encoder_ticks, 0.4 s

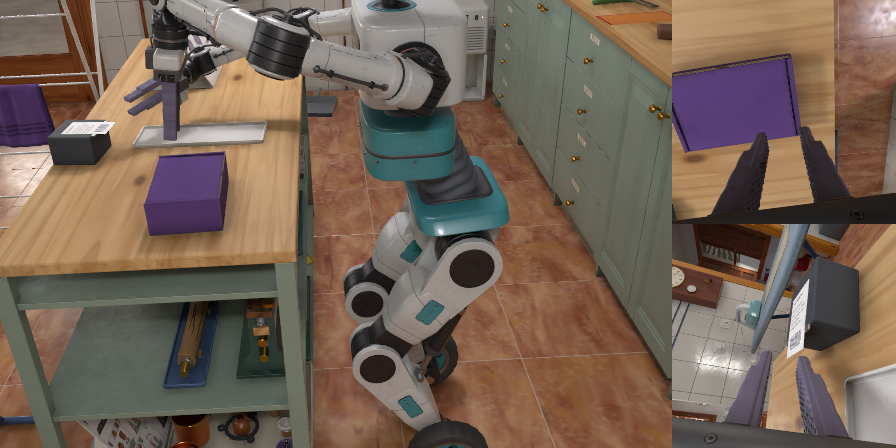R joints 69 52 -84 52 -2 48 -20, 700 -304 108, 65 74 -17, -3 -20 -98, 28. L joints 118 32 -100 87 -73 92 -126, 520 160 220, 14 0 -99, -1 100 0, 36. Torso joints 284. Base. Camera 254 1517 762, -3 -87 -50, -100 6 -4
2837,2639,1087,2637,2030,2593,1823,28,3394,2411,906,3033,1216,3091,613,36,284,0,0,2048

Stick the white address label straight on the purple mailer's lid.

2831,2590,1090,2574,2029,2607,1814,28,3393,2411,905,3031,1215,3091,613,36,284,0,0,2048
